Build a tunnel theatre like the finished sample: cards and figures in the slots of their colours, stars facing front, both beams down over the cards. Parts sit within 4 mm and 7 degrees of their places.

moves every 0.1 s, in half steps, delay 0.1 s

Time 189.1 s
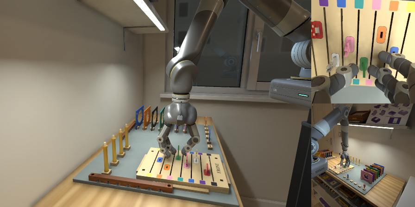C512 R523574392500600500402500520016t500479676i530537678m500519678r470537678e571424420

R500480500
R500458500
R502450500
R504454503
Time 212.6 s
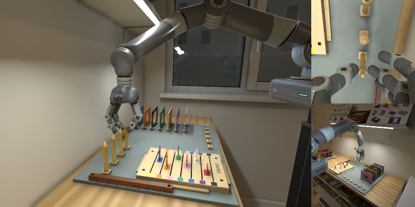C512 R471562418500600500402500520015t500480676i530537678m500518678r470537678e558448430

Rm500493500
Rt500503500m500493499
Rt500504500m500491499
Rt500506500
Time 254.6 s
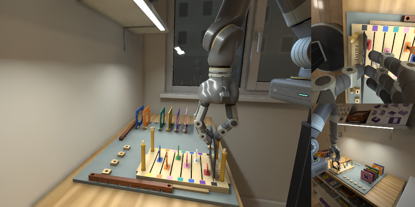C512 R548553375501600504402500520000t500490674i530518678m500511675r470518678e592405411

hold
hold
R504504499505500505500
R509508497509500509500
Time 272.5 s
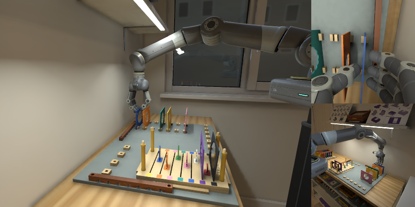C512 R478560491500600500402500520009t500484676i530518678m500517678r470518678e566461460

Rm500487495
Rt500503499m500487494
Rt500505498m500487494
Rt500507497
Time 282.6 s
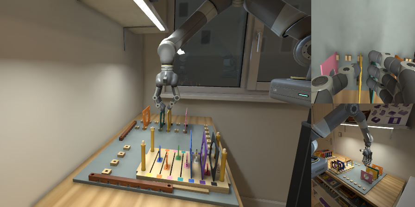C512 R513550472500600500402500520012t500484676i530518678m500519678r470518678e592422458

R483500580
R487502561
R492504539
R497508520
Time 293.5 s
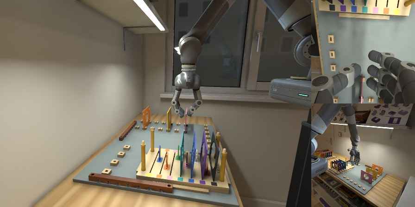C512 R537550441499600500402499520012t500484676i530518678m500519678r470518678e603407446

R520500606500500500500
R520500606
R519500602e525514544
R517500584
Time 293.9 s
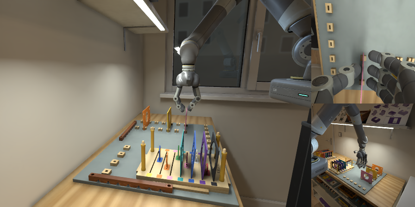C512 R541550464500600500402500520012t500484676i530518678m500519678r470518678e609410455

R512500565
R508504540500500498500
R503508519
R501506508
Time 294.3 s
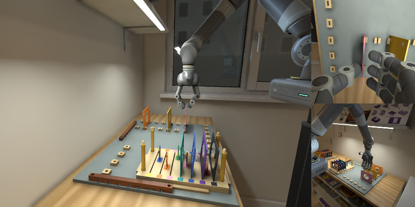C512 R544551477500600499402500520012t500484676i530518678m500519678r470518678e611412460

hold
hold
R500500500
R500504500
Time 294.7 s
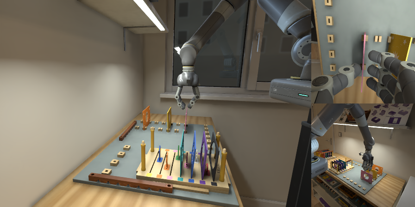C512 R544552477500600500402500520012t500484676i530518678m500519678r470518678e610412460

R500518500
R500532500
R498538500
R498534498
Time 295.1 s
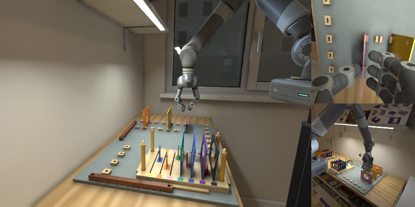C512 R544557477500600500402500520012t500484676i530518678m500519678r470518678e607415462

R500520498
hold
hold
Rt500506499m500491498
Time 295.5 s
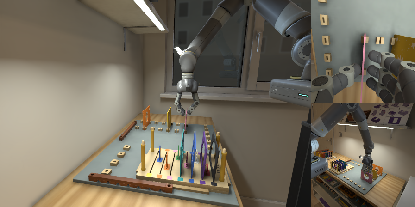C512 R544560477500600500402500520012t500484676i530518678m500519678r470518678e606416463

Rm500487495
Rt500505499m500487495
Rm500487494
Rt500504499m500487494
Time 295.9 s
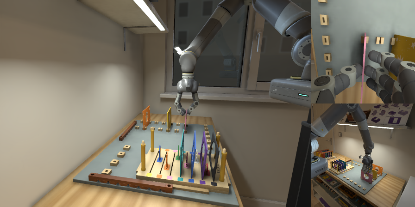C512 R544560477500600500402500520000t500487676i530518678m500510675r470518678e606416463

Rt500506498
Rt500508497
Rt500510496
Rt500511495
Rt500512494
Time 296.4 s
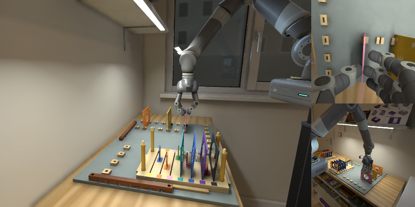C512 R544560477500600500402500520000t500488676i530518678m500509675r470518678e606416463

hold
hold
R500480500
R500462498
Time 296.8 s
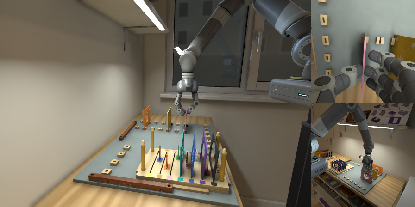C512 R544560477500600500402500520000t500489675i530518678m500510675r470518678e607415462

R499456494
R496464485
R488478470500500500500
R483492451
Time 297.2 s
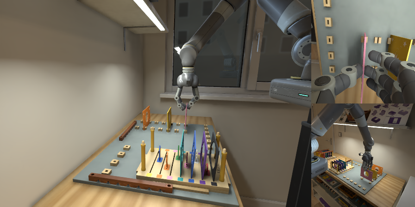C512 R543551475500600500402500520000t500489675i530518678m500510675r470518678e609411458

R475498429e479494477
R467500410e472496469
R463500397502500500500e465496462
R464500393
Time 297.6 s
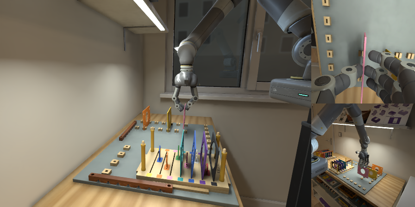C512 R537551458500600500402500520000t500489675i530518678m500510675r470518678e603410451

R464500395
R464500395500500500500
R466500394
R468500392502500500500
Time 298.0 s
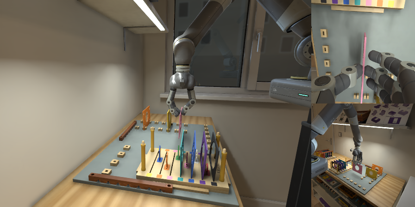C512 R529551435500600502402500520000t500489675i530518678m500510675r470518678e595410441

R470498392e464508458
R472498392e465512462
R476500393500500500500e464512458
R478500393
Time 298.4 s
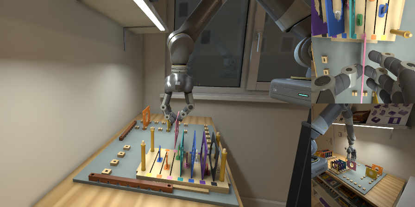C512 R522551408501600503402500520000t500489675i530518678m500510675r470518678e587412431

R478500393
R479500400500500500500
R482500418
R489502440500500500500
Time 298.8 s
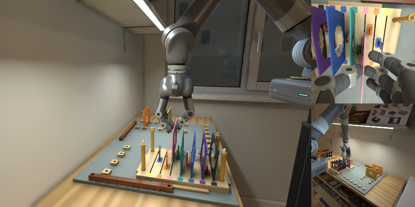C512 R518551388501600504402500520000t500489675i530518678m500510675r470518678e580415421

R493508465
R497512481
R497510493
hold
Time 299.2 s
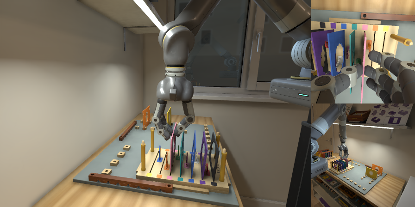C512 R517553381501600504402500520000t500489675i530518678m500510675r470518678e577417418

hold
hold
hold
R502504498502500502500
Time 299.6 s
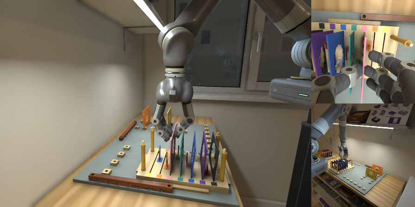C512 R516553381500600504402500520000t500489675i530518678m500510675r470518678e577417418

R504508499504500503500
R504510499
R502510498
R500506498
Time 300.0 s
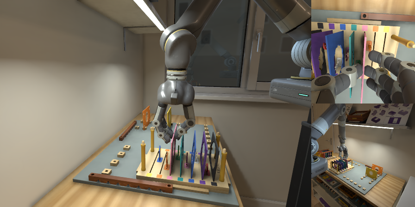C512 R517555381500600505402499520000t500489675i530518678m500510675r470518678e577417416

R499504496
R500506500498500502500
R501510504496500501500
R503512509496500501500
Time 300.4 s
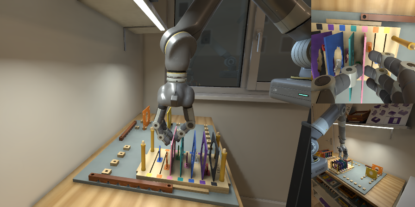C512 R517557381499600504402498520000t500489675i530518678m500510675r470518678e576418417

R501512506496500501500e497508520
R501508504e497508518
R502502502498500500500e499502506
R500500500
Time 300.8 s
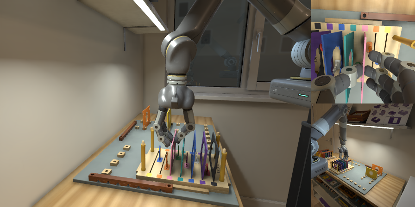C512 R517558382499600501402498520000t500489675i530518678m500510675r470518678e576419420

hold
hold
hold
Rt500493500m500508501
Rt500489500m500507500
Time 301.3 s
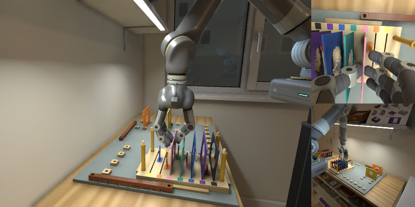C512 R517558382499600501402498520000t500488675i530518678m500511675r470518678e576419420

Rt500489499m500506499
Rt500494500m500509501
Rt500501501m500505502
Rt500506502m500502503
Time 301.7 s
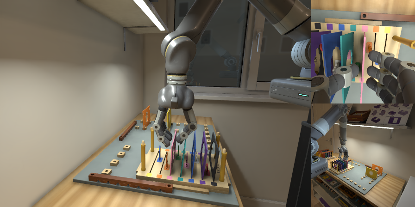C512 R517558382499600501402498520017t500480674i530518678m500520676r470518678e576419420

Rt500507503
Rt500509502
Rt500502500
Rt500498499m500499500
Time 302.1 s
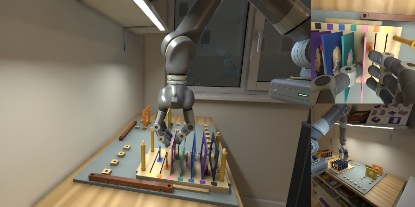C512 R517558382499600501402498520008t500488677i530518678m500520677r470518678e576419420

Rt500496499
Rt500496500
R500496500m500499501
R500482500
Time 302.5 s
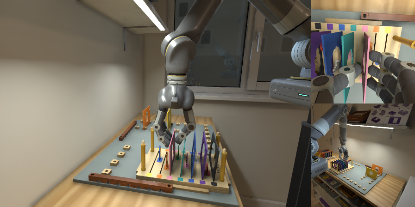C512 R517558382499600501402498520012t500484676i530518678m500519678r470518678e576419420

R500466502
R499462508
R496470516
R491484531
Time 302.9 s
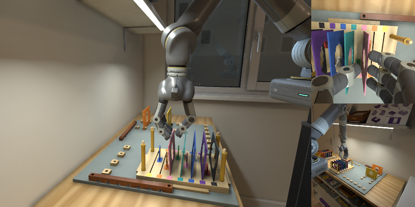C512 R517551384498600501402498520012t500484676i530518678m500518678r470518678e580415421

R487494547
R481498572
R476500591
R474500603e504512553
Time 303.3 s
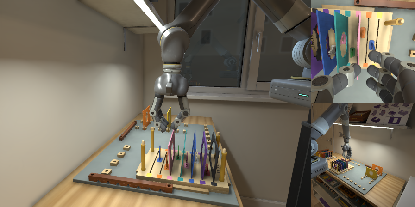C512 R513550398499600501402498520011t500484676i530518678m500518678r470518678e581415427

R474500605
R474500605
R472500603500500498500
R472500605
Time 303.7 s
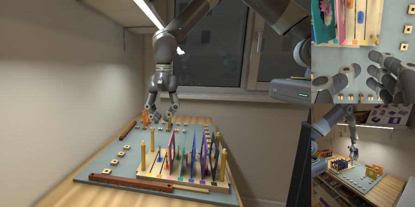C512 R507550421499600501402499520011t500484676i530518678m500518678r470518678e582419439

R472502605500500500500
R472500605e501526549
R472500605
R472500605500500500500
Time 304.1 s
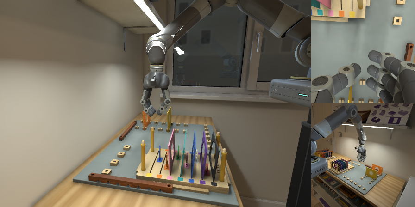C512 R500550444500600500402500520011t500484676i530518678m500518678r470518678e581425449

R472500605
R472500605
R472500603
R472500603
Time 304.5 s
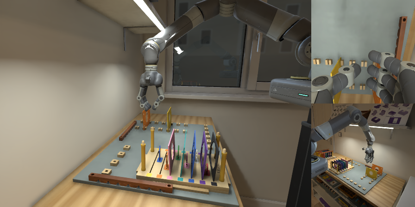C512 R494550467500600500402500520012t500484676i530518678m500518678r470518678e580433457

R474500599e491548535
R479500584
R482502562
R488504539
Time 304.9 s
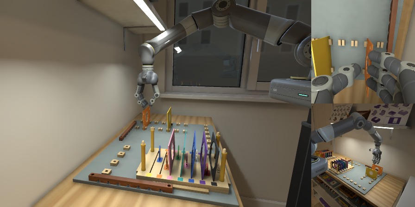C512 R489551487500600500402500520012t500484676i530518678m500518678r470518678e577443463

R493508519
R499506508500500500500
hold
hold
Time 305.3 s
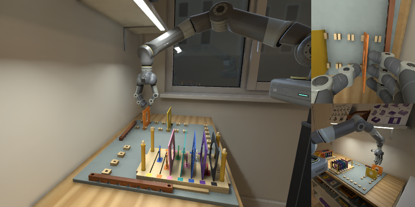C512 R488552489500600500402500520012t500484676i530518678m500518678r470518678e576445463

hold
R500518500
R498534500
R498540500
R498534502
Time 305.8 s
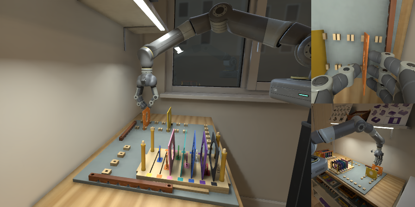C512 R488556489500600500402500520012t500484676i530518678m500518678r470518678e575448464

R498520500
hold
hold
hold
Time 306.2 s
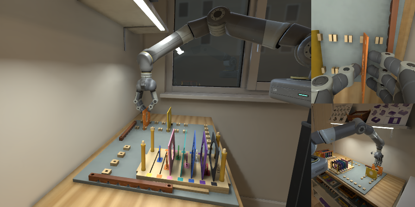C512 R488560489500600500402500520012t500484676i530518678m500518678r470518678e574450464

Rt500506499m500487495
hold
Rm500487495
Rt500504499m500487494
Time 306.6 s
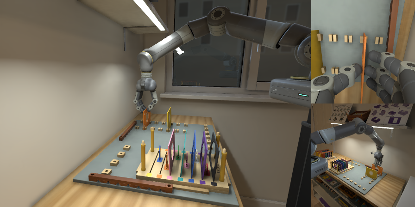C512 R488560489500600500402500520000t500487676i530518678m500510675r470518678e574450464

Rt500506498
Rt500508497
Rt500511495
Rt500513494
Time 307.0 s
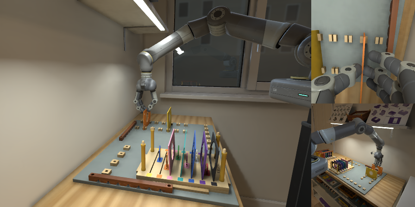C512 R488560489500600500402500520000t500487676i530518678m500508675r470518678e574450464

Rt500514493
hold
hold
R500480500
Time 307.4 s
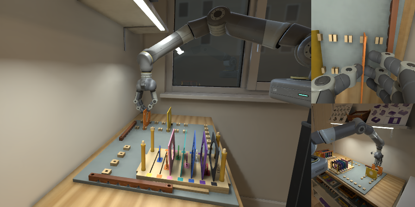C512 R488560489500600500402500520000t500489675i530518678m500510675r470518678e574450464

R500462500
R501456494
R498464486
R492478470
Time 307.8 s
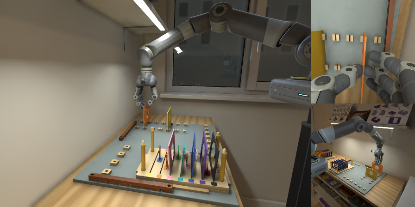C512 R488552487500600500402500520000t500489675i530518678m500510675r470518678e576445462

R489490452
R485498427e492486476
R482500410502500500500e488486472
R479500400
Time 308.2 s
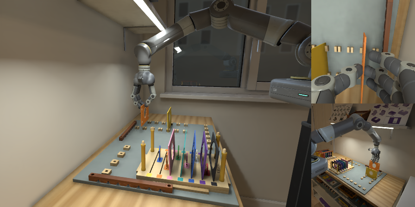C512 R484551473500600501402500520000t500489675i530518678m500510675r470518678e574442457

R479498398
R486500405
R496500418
R515498429500500500500
